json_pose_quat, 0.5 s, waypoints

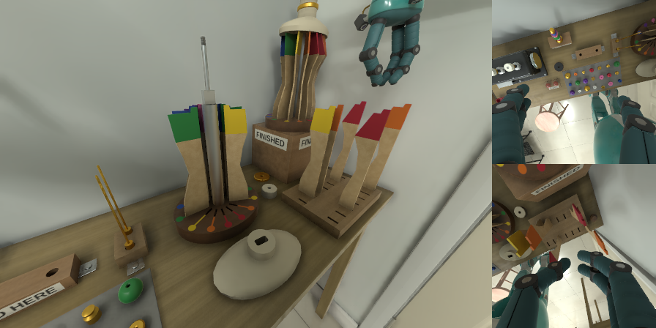R 455 -407 1061, -15 -5 -99, -8 -99 6, 9, tips 0 -14 146, 12 13 146, -12 13 147. L 340 322 1126, 1 -1 -100, 0 -100 1, 126, tips 0 75 145, 12 -74 147, -12 -74 147. Base. Head -19 27. Camera 194 -30 1054, 84 -29 -45, -32 -95 0
{"right": {"position": [0.455, -0.407, 1.061], "rotation": [0.027, 0.996, -0.044, -0.074], "gripper": 0.009, "thumb": [0.000, -0.014, 0.146], "index": [0.012, 0.013, 0.146], "middle": [-0.012, 0.013, 0.147]}, "left": {"position": [0.340, 0.322, 1.126], "rotation": [0.003, 1.000, 0.001, 0.005], "gripper": 0.126, "thumb": [0.000, 0.075, 0.145], "index": [0.012, -0.074, 0.147], "middle": [-0.012, -0.074, 0.147]}, "base": [0.000, 0.000, 0.000], "head": [-0.330, 0.471]}

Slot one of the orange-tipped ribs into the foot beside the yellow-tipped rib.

{"right": {"position": [0.443, -0.472, 1.042], "rotation": [0.040, 0.986, 0.144, -0.069], "gripper": 0.010, "thumb": [0.000, -0.013, 0.145], "index": [0.012, 0.013, 0.147], "middle": [-0.012, 0.012, 0.147]}, "left": {"position": [0.340, 0.322, 1.127]}, "head": [-0.329, 0.469]}
